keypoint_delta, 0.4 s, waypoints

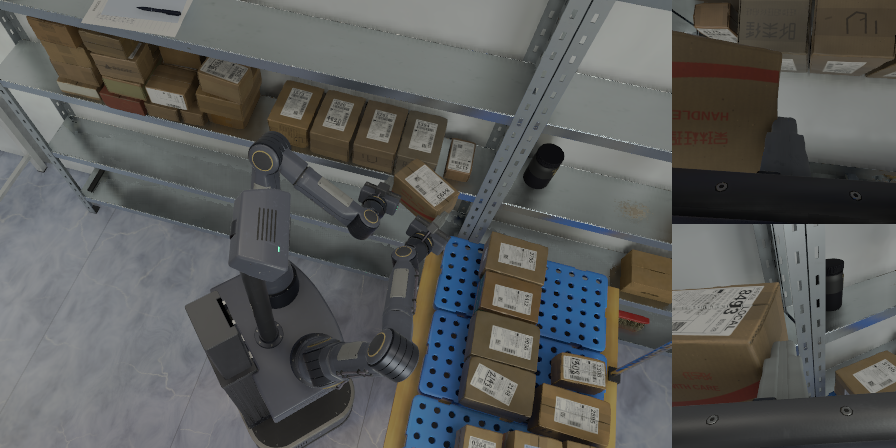R 341 1336 770, 58 24 78, 79 5 -61, 0. L 193 1333 888, 41 34 85, -90 -1 43, 0. Base. Camera 2583, 2 87 49, 100 -2 0

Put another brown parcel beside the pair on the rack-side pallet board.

R504561516539499470539499457 L541560535553500472554500457 B500500500
